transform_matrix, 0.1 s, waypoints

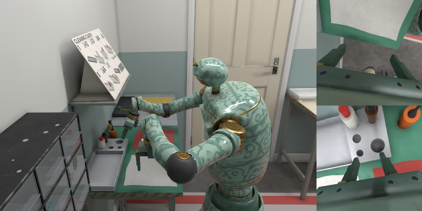R 619 -133 97, 43 -1 -90, 0 -100 2, 50. L 434 208 125, 0 -1 -100, -100 -1 0, 110. Base. Camera 362 1092 788, 4 -92 -39, -100 -4 -3
right matrix: 0.904 0.003 0.428 0.619 0.009 -1.000 -0.013 -0.133 0.428 0.015 -0.904 0.097; gripper: 0.050
left matrix: 0.009 -1.000 -0.005 0.434 -1.000 -0.009 -0.006 0.208 0.006 0.005 -1.000 0.125; gripper: 0.110
base: 0.000 0.000 0.000

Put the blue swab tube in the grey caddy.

right matrix: 0.906 0.002 0.422 0.520 0.008 -1.000 -0.014 -0.106 0.422 0.016 -0.906 0.106
left matrix: 0.011 -1.000 -0.006 0.434 -1.000 -0.011 -0.007 0.208 0.007 0.006 -1.000 0.125
